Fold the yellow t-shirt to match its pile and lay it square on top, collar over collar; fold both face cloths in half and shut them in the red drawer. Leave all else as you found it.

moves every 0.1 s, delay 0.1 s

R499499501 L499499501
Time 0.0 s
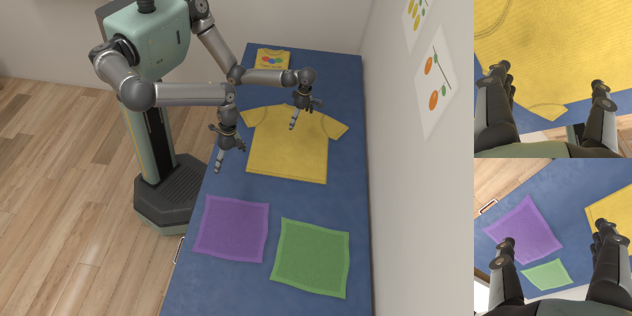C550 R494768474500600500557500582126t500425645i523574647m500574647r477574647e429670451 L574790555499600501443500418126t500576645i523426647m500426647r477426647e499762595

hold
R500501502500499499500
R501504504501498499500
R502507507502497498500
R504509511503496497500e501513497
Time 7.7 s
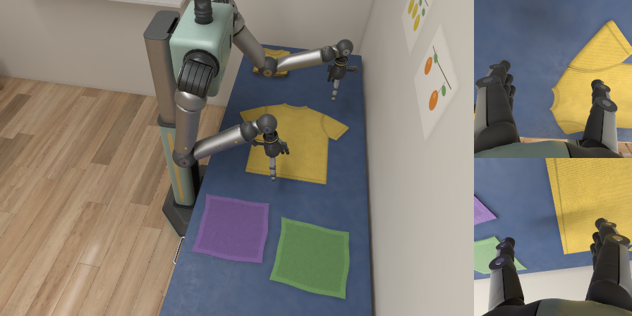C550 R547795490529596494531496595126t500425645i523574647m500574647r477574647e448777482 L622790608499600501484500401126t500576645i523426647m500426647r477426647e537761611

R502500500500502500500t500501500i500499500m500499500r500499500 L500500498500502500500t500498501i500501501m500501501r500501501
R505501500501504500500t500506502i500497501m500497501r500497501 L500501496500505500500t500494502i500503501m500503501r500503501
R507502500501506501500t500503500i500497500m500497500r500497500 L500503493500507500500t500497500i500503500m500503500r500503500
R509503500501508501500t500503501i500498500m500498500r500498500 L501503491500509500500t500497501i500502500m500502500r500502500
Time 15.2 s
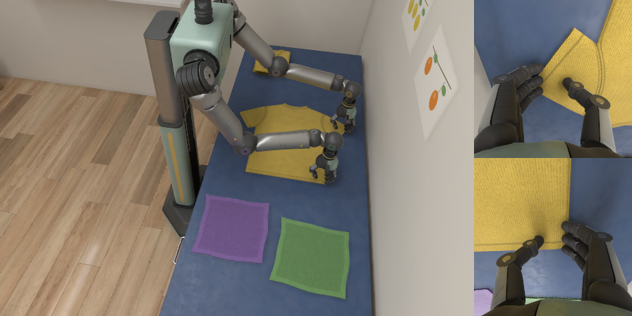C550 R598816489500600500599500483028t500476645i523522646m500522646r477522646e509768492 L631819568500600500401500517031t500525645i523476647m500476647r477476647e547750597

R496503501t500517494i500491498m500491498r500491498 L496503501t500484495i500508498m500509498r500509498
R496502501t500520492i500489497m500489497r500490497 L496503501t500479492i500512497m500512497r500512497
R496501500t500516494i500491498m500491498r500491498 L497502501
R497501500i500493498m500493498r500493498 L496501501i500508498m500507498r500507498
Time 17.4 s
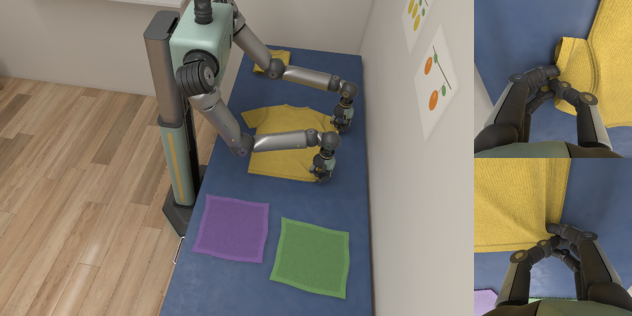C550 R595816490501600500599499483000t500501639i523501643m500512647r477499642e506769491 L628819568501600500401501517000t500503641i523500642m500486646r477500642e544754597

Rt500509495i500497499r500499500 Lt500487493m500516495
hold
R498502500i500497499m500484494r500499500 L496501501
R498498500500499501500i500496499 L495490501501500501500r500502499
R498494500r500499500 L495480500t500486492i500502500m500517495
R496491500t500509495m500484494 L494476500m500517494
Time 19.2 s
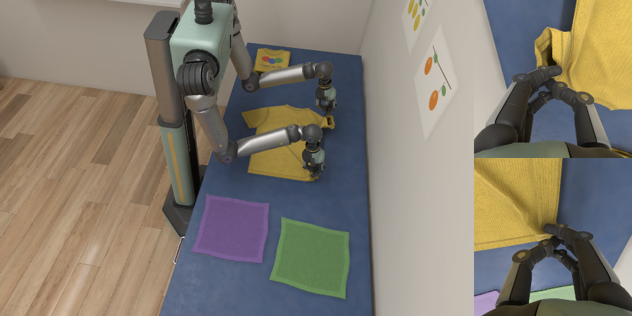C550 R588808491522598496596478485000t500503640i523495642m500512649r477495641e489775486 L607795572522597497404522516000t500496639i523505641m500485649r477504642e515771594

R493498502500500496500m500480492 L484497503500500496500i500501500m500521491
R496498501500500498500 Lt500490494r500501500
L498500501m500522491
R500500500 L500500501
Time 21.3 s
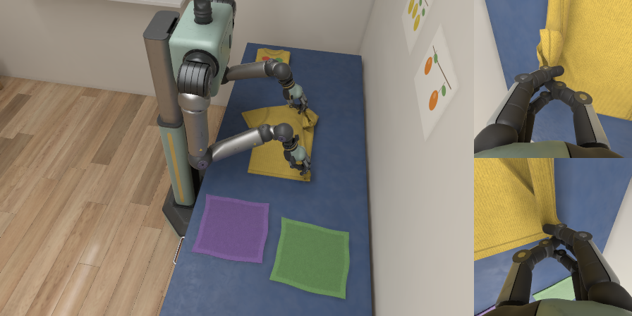C550 R575807493547588491586452485000t500503640i523494641m500512649r477493641e464778482 L577798577548587492414549514000t500495640i523507641m500485650r477507642e480779624

R494505502499500496500 L486515501498500497500r500501500
R494504501500500496500 L488514499499501497500
R495503501500500497500 L490512500499501497500
R496503501499500497500 L491511500
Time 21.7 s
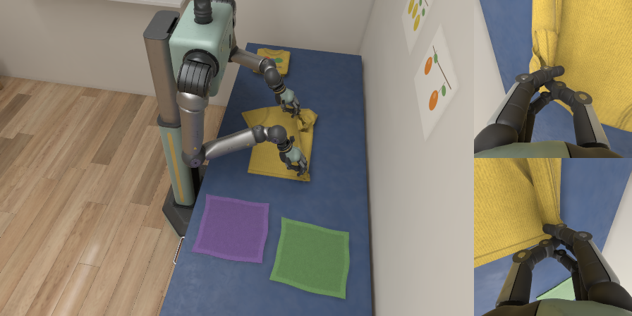C550 R573809493553585491583447486000t500504640i523494641m500512649r477493641e457778485 L571805577553584491417554514000t500495640i523508641m500485650r477508641e494767656

R496503499499500497500e491500509 L492512501499500498500t500489493
R496503499e491500513 L492513501499500498500
R497503500500500498500e492499509 L493514506500500498500i500501500e542463512
R497503501e494500504 L493512504
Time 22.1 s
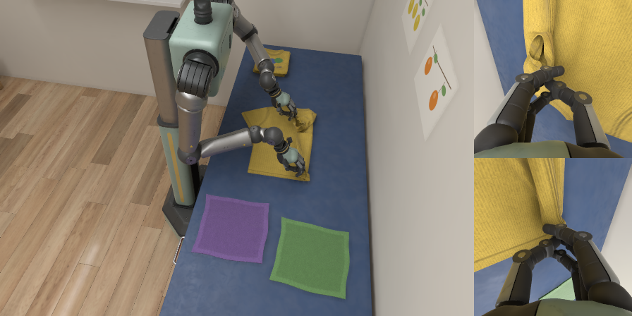C550 R572811493556583490581444486000t500504640i523494641m500512649r477493641e453778488 L568809578556582490419557513000t500495640i523508641m500485651r477508641e516749670

L494509502m500525489
R498500500
L497501499t500488493r500501500
hold
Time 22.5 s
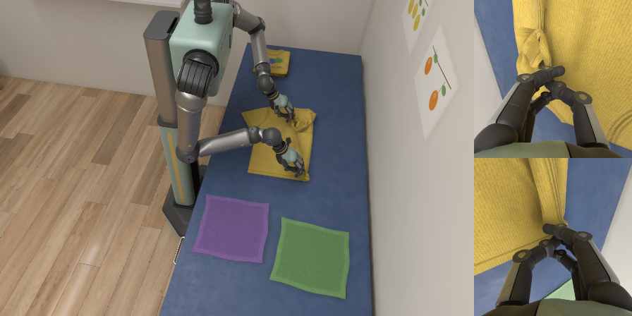C550 R571812493557582490581442486000t500504640i523494641m500512649r477493641e451778489 L567813579557582490419558513000t500495640i523509641m500485651r477508641e523743671

hold
Lt500488492i500501500m500526489
Lr500501500
L499500499m500527489
Lt500487492
L499500499i500501500r500501500
Lm500528489
hold
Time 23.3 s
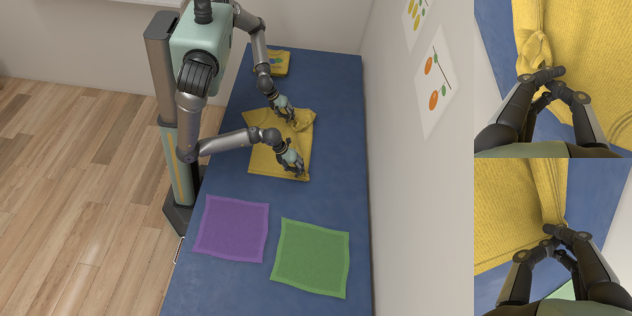C550 R571812493557582490581443486000t500504640i523494641m500512649r477493641e451778489 L567814579557582490419558513000t500495641i523510641m500485652r477510641e523743671

Lm500528488r500501500
Lt500486491
hold
L496499501
R499499499500499500500 L492499502
R498499499 L491499503
Rm500482492 L492499503m500527488
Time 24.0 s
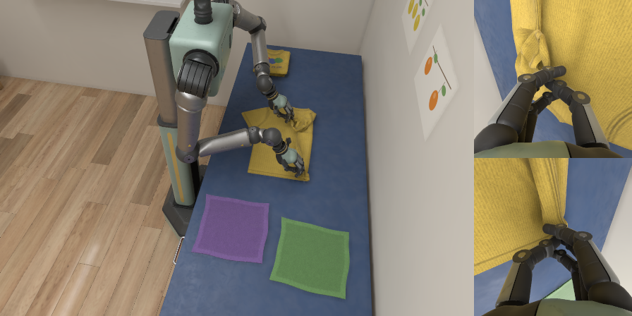C550 R571812493557582490581443487000t500504640i523494641m500512649r477493641e451778489 L565814579557582490419558513000t500495642i523510641m500484652r477511641e524742671

R498500500t500507496i500502501m500483493r500503501 L494499502t500490493i500497501m500525489r500497501
R498499500t500499501i500507503m500488495r500507503 L495499501501499500500t500496497i500494503m500521492r500493503
R497498500t500488504i500514505m500496497r500514505 L496498501t500509503i500487505m500513495r500486505
R497498500t500489505i500510504m500494497r500510504 L496498500t500507502i500491504m500515494r500491504
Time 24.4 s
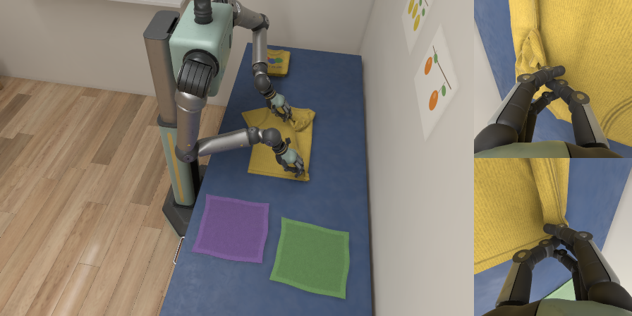C550 R571812493557582490581443487000t500503640i523496642m500512649r477496642e450778490 L563813580557582491419558513000t500496642i523508642m500484652r477508642e528739671

R496498501t500488504i500509503m500497498r500509503 L496498500t500508501i500491503m500511495r500491503
R496498501t500493502i500503501m500497498r500504501 L496498500t500503500i500497501m500510496r500498501
R496498500t500493501i500505500m500502499r500505500 L495498500t500504501i500496501m500505497r500496501
R495498500500500501500t500498501i500502500m500500499r500501500 L495498500500500501500t500501500i500499500r500499500
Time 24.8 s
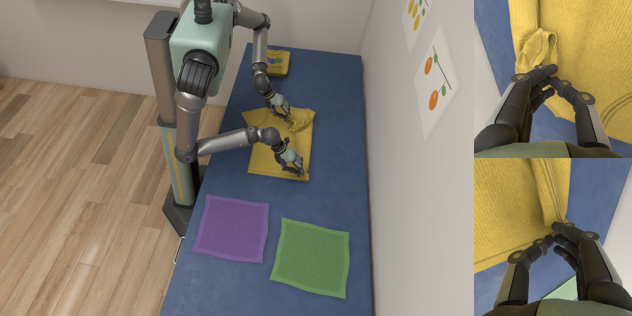C550 R570811494557582491581443487000t500491644i523507646m500509647r477508646e450778488 L562813580557582491419557513000t500505644i523497647m500491649r477497646e529738671

R494498500500500502500t500496500i500504500m500504500r500504500 L494497501t500504500i500496500m500501498r500496500
R494497501t500498500i500502500m500501500r500502500 L492498502500500502500t500501500i500499500m500503498r500499500
R493496501501500501500t500495500i500505500m500505500r500505500 L494496501t500504500i500496500m500500498r500496500
R492496501501500502500t500493500i500507500m500507500r500507500 L491497501501500501500t500501500i500499500m500501499r500498500
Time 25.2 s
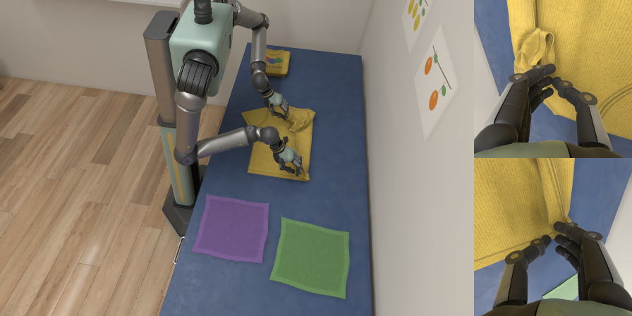C550 R568810494555583490582444487006t500488645i523511646m500511646r477511646e449777485 L560812581555583491418556513000t500507645i523495647m500492648r477495647e526740672

R492496501500500503500t500490500i500510500m500510500r500510500 L491494495500501502500t500504500i500495500m500498499r500495500
R494495500500500503500t500491500i500509500m500509500r500509500 L491495494500501504500t500507500i500493500m500494500r500493500
R493494501501500504500 L492496502501500504500t500502500i500498500m500499500r500499500
R489493502502500505500 L491494507502499504500t500503500i500497500m500498500r500497500
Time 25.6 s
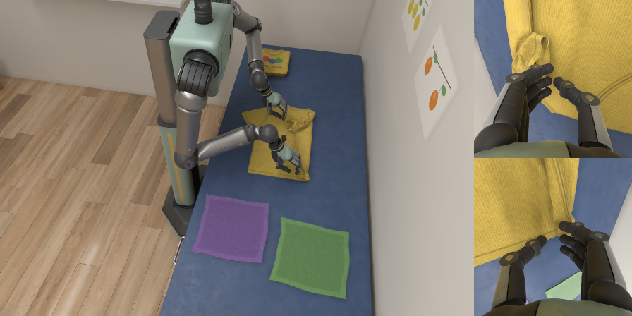C550 R565809494552585491584447487023t500479645i523520646m500520646r477520646e451777479 L557810579552585491416552514003t500511645i523490647m500490646r477490646e515747673

R488493501501500505500 L490492506501499505500t500505500i500495500m500496500r500495500
R492495501500500504500 L493494504t500509500i500492500m500492500r500491500
Lt500511500i500490500m500489500r500489500e500500500
R500499500 L502499501501500499500t500509500i500492500e517494502
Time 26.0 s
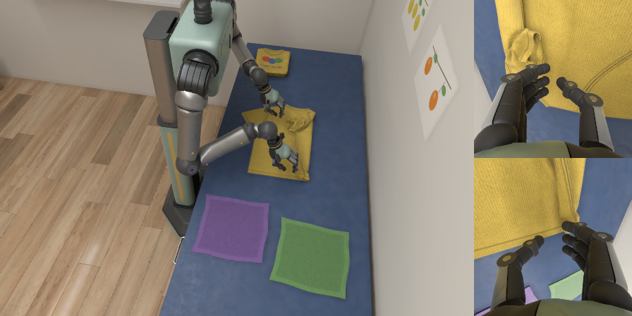C550 R560807495546588492587453486029t500476645i523523646m500523646r477523646e455775470 L552808581546589492412546514013t500516645i523485647m500485647r477485646e493757670

Le517495500
Le517496499
L498499501500500500500e520496497
Le527496495
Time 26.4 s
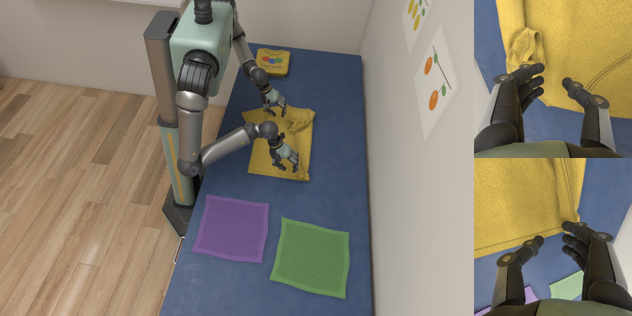C550 R560806495546589492588454486029t500476645i523523646m500523646r477523646e455775469 L553808582546588492413547514029t500525645i523477647m500477647r477477646e497755671

Le524497494
L500501501e519499494
Le519498493
Le520498492
